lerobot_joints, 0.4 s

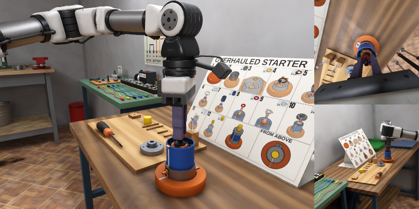R joints -12 104 92 106 77 85 -24, 607 -321 123, 0 0 -100, -93 -37 0, 23. Torso joints 607. Camera 241 -568 298, 74 63 -25, 64 -77 -2
{"j1.pos": -12.3, "j2.pos": 103.7, "j3.pos": 91.7, "j4.pos": 105.8, "j5.pos": 77.2, "j6.pos": 84.5, "j7.pos": -24.3, "grip.pos": 21, "t1.pos": 607.3}

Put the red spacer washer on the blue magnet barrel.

{"j1.pos": -12.2, "j2.pos": 103.0, "j3.pos": 92.6, "j4.pos": 106.0, "j5.pos": 78.2, "j6.pos": 83.8, "j7.pos": -24.5, "grip.pos": 17, "t1.pos": 607.3}
